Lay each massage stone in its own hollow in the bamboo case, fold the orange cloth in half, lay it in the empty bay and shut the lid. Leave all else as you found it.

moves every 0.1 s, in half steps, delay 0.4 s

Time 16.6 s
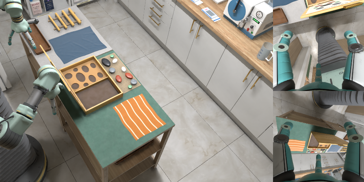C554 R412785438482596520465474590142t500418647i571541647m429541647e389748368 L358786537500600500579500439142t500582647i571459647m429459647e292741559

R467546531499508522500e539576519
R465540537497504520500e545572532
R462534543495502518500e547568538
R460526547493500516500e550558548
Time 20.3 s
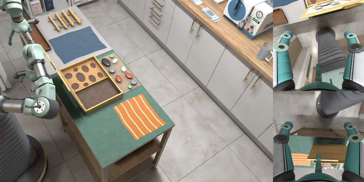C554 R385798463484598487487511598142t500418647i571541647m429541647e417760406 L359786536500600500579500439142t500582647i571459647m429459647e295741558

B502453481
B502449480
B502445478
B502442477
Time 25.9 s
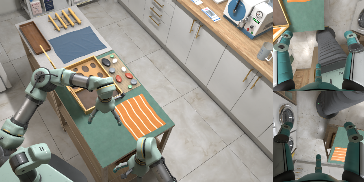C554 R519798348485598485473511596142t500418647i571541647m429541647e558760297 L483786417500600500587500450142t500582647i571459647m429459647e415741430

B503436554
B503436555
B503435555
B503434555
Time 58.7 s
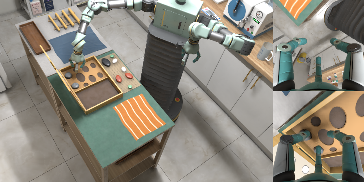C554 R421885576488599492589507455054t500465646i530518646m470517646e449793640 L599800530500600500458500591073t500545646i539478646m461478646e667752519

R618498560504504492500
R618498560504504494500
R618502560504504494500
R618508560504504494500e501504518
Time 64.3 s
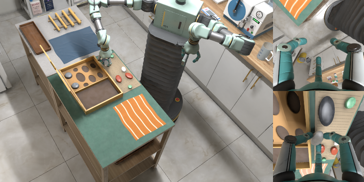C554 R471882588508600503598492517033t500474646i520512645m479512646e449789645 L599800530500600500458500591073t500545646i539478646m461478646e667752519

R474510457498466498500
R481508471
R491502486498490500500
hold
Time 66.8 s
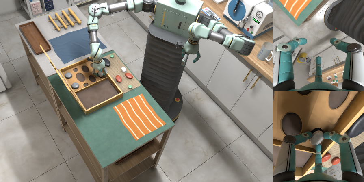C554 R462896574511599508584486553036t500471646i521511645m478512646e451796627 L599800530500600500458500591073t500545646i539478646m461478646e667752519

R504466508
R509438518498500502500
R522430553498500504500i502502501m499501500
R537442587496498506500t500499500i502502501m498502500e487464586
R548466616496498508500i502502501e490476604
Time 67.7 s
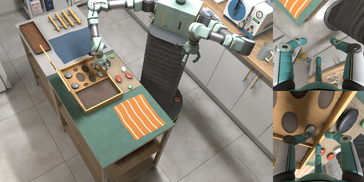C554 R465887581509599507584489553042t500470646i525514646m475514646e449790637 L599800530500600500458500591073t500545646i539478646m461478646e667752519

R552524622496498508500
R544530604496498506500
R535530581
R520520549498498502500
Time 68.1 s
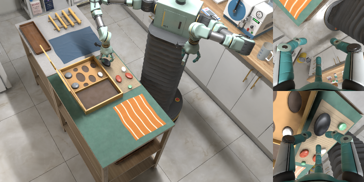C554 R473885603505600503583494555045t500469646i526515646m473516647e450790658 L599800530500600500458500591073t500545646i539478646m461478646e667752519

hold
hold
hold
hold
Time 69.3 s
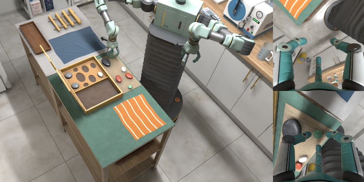C554 R481894624500600500582500557046t500469646i527516646m473516647e453792673 L599800530500600500458500591073t500545646i539478646m461478646e667752519

hold
hold
R502498502t500504500i497498500m504498500
Rt500511500i490494500m511494500
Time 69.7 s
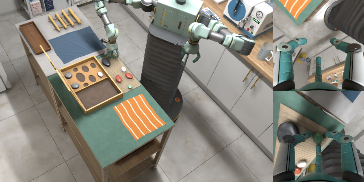C554 R480899624500600501582500557046t500469646i527516646m473516647e453795670 L599800530500600500458500591073t500545646i539478646m461478646e667752519

Rt500511500i490494500
Rt500503499i496498499m505497498
Rt500505498i492496497m508495496
Rt500509496i490494494m512492493
R502492500i490495495m510493495
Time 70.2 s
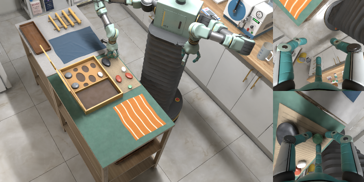C554 R480900624500600500582500557038t500473646i524514647m477514647e453795670 L599800530500600500458500591073t500545646i539478646m461478646e667752519

R504464500t500506497i494497497m507494496
R500434496i495497498m507494497
R487418474498494500500t500506498
R472422447498486500500
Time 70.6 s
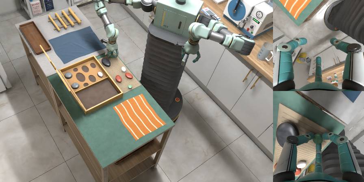C554 R480900624500600500582500557026t500478646i517510645m482511646e453795670 L599800530500600500458500591073t500545646i539478646m461478646e667752519

R453444414498478500500t500507498i494496497m508494496
R440468394498476500500
R432486381498476498500
R430494377498476498500e480502399
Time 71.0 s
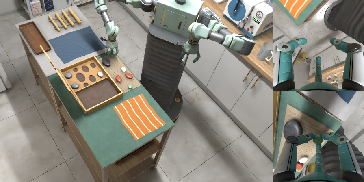C554 R480892623500600500582500557026t500478646i517510645m482511646e454792674 L599800530500600500458500591073t500545646i539478646m461478646e667752519

R430496377498476500500
R430496377496476502500
R432496379496476502500
R432494377496474500500
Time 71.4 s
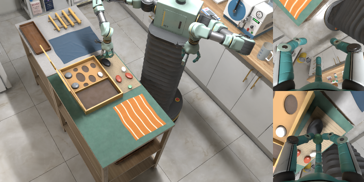C554 R470885607500600499574500567026t500478646i517510645m482511646e451792666 L599800530500600500458500591073t500545646i539478646m461478646e667752519

R432496377496474500500
R430496377496476500500
R432500379498476500500t500508497i493495497m509492496
R434500384498478500500t500510496i492494496m510491495
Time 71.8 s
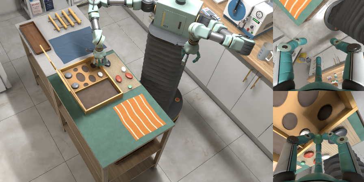C554 R458885586501600498563501577026t500478646i517510645m482511646e449793649 L599800530500600500458500591073t500545646i539478646m461478646e667752519

R444500400498482502500i491494495m511491494
R457500422496488502500
R474498455
R489496480i492494496
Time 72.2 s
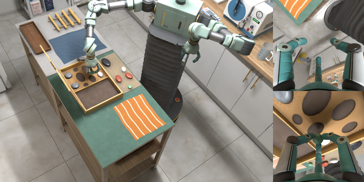C554 R446885565503600497551501586025t500478646i517510645m482511646e451795630 L599800530500600500458500591073t500545646i539478646m461478646e667752519

Rt500507497i496497498m506493497
hold
hold
hold
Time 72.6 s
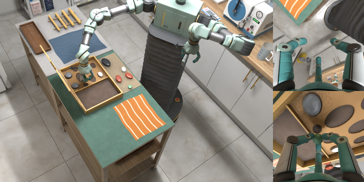C554 R437886549503600496544502590025t500478646i516509645m482510646e455798614 L599800530500600500458500591073t500545646i539478646m461478646e667752519

R502512502
R502526504500498500500
R502538504
R502538504
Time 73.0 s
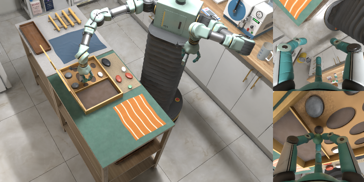C554 R437886549503600495544503590026t500478646i517509645m481510646e456798613 L599800530500600500458500591073t500545646i539478646m461478646e668752519

R504534504
R502528504
R502522502
R502516502t500506498i497497499m505495498
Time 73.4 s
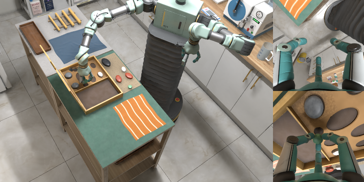C554 R437889549503600496543503590026t500478646i517509645m481510646e457801613 L599800530500600500457500591073t500545646i539478646m461478646e667752519

Rt500502499i499499499m502498499
Rt500499500i501500500m499500500
Rt500498500i502501500m498501500
Rt500497500i503502500m497501500
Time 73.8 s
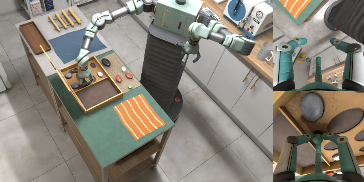C554 R436895549503600496543503590026t500478646i517509645m481510646e458804611 L599800530500600500458500591073t500545646i539478646m461478646e667752519

hold
Ri503502501m498502500
Ri503502501
R504492502t500499500m499501500
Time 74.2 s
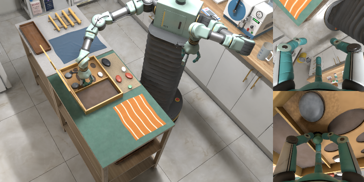C554 R436897549503600495543503590029t500476646i518510645m480511647e458805611 L599800530500600500458500591073t500545646i539478646m461478646e667752519

R514472506
R530448511502502500500i501501501e485458515
R561438522502504502500i501501501
R589444533502508502500t500496501i505503501m496503500
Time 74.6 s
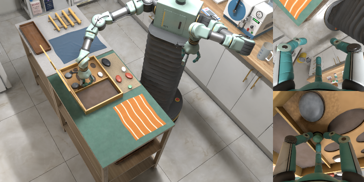C554 R437897549503600495543503590035t500474646i522512646m477513647e458805611 L599800530500600500458500591073t500545646i539478646m461478646e667752519

R613460540502510500500t500487500i511507500m489507500
R623472542502510500500t500486500i512507500m488507500
R626484545504510500500
R626490545504510500500
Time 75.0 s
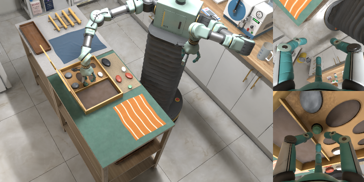C554 R442889551502600496544503590037t500473646i523513647m477513647e456800614 L599800530500600500458500591073t500545646i539478646m461478646e667752519

R626494545502512500500
R627496543502512500500
R626498545502512500500
R626500545502510500500
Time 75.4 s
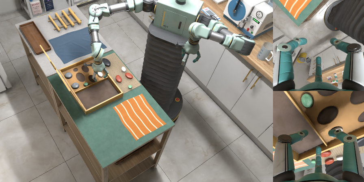C554 R463885558501600497549502587065t500459647i535520647m465520647e453794622 L599800530500600500457500591073t500545646i539478646m461478646e667752519

R626504545502510500500
R624510544504510500500e518526453
R623520542504510500500e524534443
R615526540502510500500
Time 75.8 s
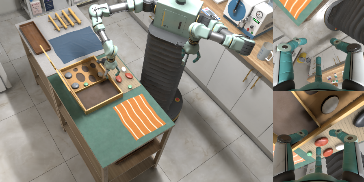C554 R484885565500600498555501583066t500458646i536521647m464521647e452795622 L599800530500600500458500591073t500545646i539478646m461478646e667752519

R597526535502508500500
R577522529
R547514520
R522506511500502500500
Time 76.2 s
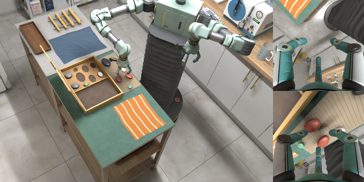C554 R505888573500600500560500580066t500458646i536521647m464521647e455799616 L599800530500600500458500591073t500545646i539478646m461478646e667752519

hold
hold
hold
R500512500
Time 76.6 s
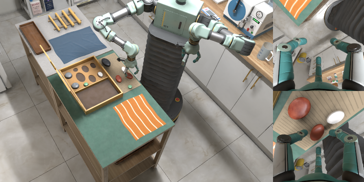C554 R517891577499600500562500578066t500458646i536521647m464521647e460806608 L599800530500600500458500591073t500545646i539478646m461478646e667752519

R498526500500500498500
R498534500
R496534500
R498526500498500500500
R498520502
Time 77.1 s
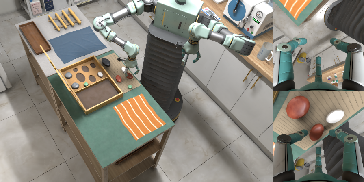C554 R517892577500600500563500578066t500458646i536521647m464521647e460807608 L599800530500600500458500591073t500545646i539478646m461478646e667752519

R500510502
hold
hold
Rt500504500i496498500m504498500
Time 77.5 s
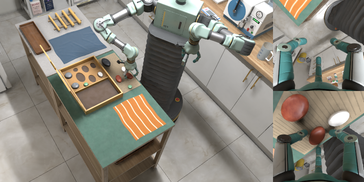C554 R516898576500600500563499578066t500458646i536521647m464521647e461811609 L599800530500600500458500591073t500545646i539478646m461478646e667752519

Rt500512500i490494500m510494500
Rt500509500i493496500m507496500
Rt500504499i494497498m506497498
Rt500506498i491495497m509494497
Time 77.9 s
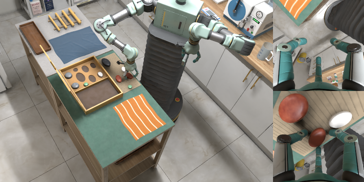C554 R516899576500600500563500578066t500458646i535521647m464521647e461812609 L599800530500600500458500591073t500545646i539478646m461478646e667752519

Rt500510497i487492495m514492495
R500492502m512492496
R496470502t500512497m512492496
R488442500m511492496
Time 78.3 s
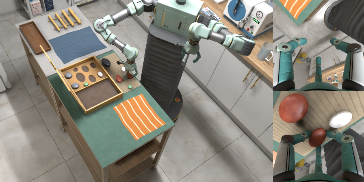C554 R516899576500600500563500578049t500467646i527516646m472517646e461812609 L599800530500600500458500591073t500545646i539478646m461478646e667752519

R462424495500506500500i490493496e475438519
R434422490500510500500i490492496
R404442485500514500500
R387464482500514500500
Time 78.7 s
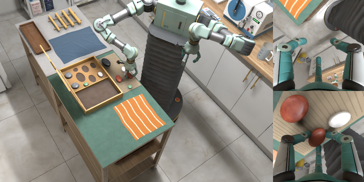C554 R516897576500600500563500578045t500468646i525515646m474516646e461811609 L599800530500600500458500591073t500545646i539478646m461478646e667752519

R377484480500516500500
R373492479500516500500m510491496
R373496479500516500500
R375496479500516500500
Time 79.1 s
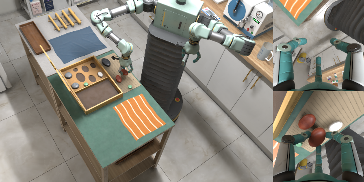C554 R504886574500600500567500574045t500468646i525515646m474516646e456801615 L599800530500600500458500591073t500545646i539478646m461478646e667752519

R375496479500516502500i491491496m510490496
R375498479500516502500
R377498480498516502500
R383500480498514502500
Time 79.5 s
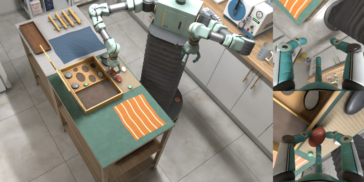C554 R482885570501600500574499568045t500468646i525515646m474515646e452796626 L599800530500600500458500591073t500545646i539478646m461478646e667752519

R398502484500512502500
R422500487500508502500e505502482
R454498492e503498482 Le496506496
R480496497
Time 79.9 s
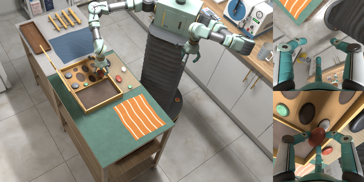C554 R461885567501600500580499560045t500467647i525515646m474515646e451795630 L599800530500600500458500591073t500545646i539478646m461478646e667752519

hold
R502496502
Rt500512496i492491497m509490496
hold
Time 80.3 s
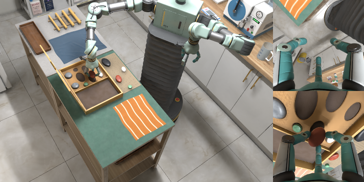C554 R448886564500600500582500557045t500467647i525515646m474515646e451796628 L599800530500600500457500591073t500545646i539478646m461478646e667752519

hold
hold
hold
R504496502
hold
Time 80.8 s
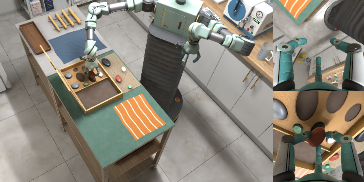C554 R447886564500600500582500557045t500467647i526514646m474515646e451795628 L599800530500600500458500591073t500545646i539478646m461478646e667753519

R504496502
Rm508490496
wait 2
R506510502500504498500
R508524502500506498500
R508534502500506500500
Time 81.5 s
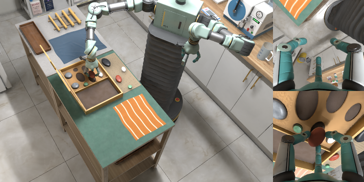C554 R448886564500600500582500557045t500467647i525514646m474514646e451795628 L599800530500600500458500591073t500545646i539478646m461478646e667753519

R506536502500506500500i493491497
R504532504
R504528502
R504520502
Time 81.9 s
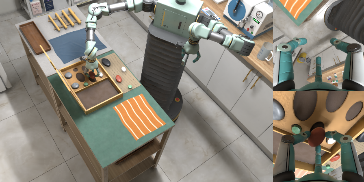C554 R448889564501600500584499555045t500467647i525514646m474514646e451796628 L599800530500600500458500591073t500545646i539478646m461478646e667753519

R504514502t500510497i495494498m506493498
R502508502t500503499i498498499m502498499
Rt500499500i501500500m499500500
Rt500498500i502501500m498501500
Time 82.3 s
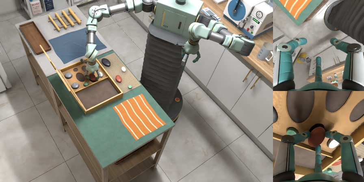C554 R449895565501600500585499553045t500467647i525514646m474514646e452800626 L599800530500600500458500591073t500545646i539478646m461478646e667753519

Rt500497500i503502500m497501500
Rt500497500i504502500m496502500
Ri504502500m496502500
Rt500500499i504502500m497503500
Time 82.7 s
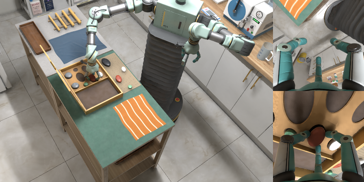C554 R449897565501600500585499553048t500465647i526514646m473515646e453802626 L599800530500600500458500591073t500545646i539478646m461478646e667753519

R504490502t500501500i500501500m500501500
R508466504t500505499i495498499m506498499
R518438509500502500500t500502500i499500500m501500500
R547430522500508500500t500503499i496498499m504498499
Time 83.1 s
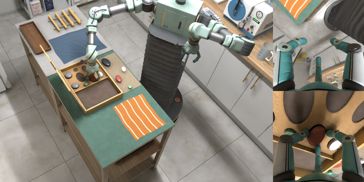C554 R449897565501600500585499553056t500462647i530517646m469516646e453802626 L599800530500600500458500591073t500545646i539478646m461478646e667753519

R581438537500514500500t500500501i502501501m498501501
R608460550500518500500
R622476556500518500500
R626490559500518500500i501501500m499501500
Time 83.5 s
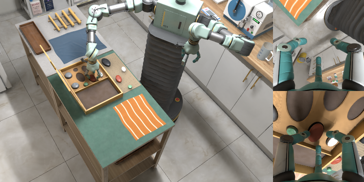C554 R450891565501600500585499553051t500465646i529516646m471516646e452799627 L599800530500600500458500591073t500545646i539478646m461478646e667753519

R628496559500518500500e500506506
R628502559500520500500
R628506559502520498500
R626516559502518498500
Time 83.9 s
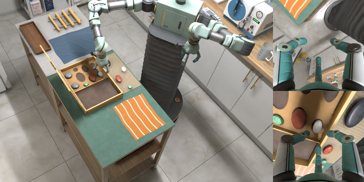C554 R468885573500600500590500544053t500465647i530517647m470517647e450795635 L599800530500600500458500591073t500545646i539478646m461478646e667753519

R618526554500518498500
R600530548500514500500
R577528537500510500500
R547518522500506500500
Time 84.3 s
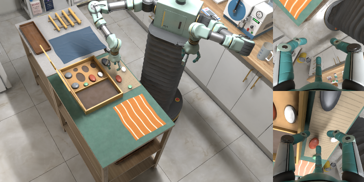C554 R489885583500600500594500534054t500465647i530517647m470518647e450797635 L599800530500600500458500591073t500545646i539478646m461478646e667753519

R524510511
R508502504
hold
hold
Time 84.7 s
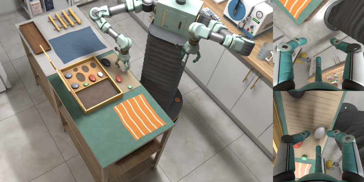C554 R505890590500600500596500526054t500465647i530517647m470518647e452805630 L599800530500600500458500591073t500545646i539478646m461478646e667753519

hold
hold
R500498502
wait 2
R496512504
R494526504
R494536504
R498536502e506516492
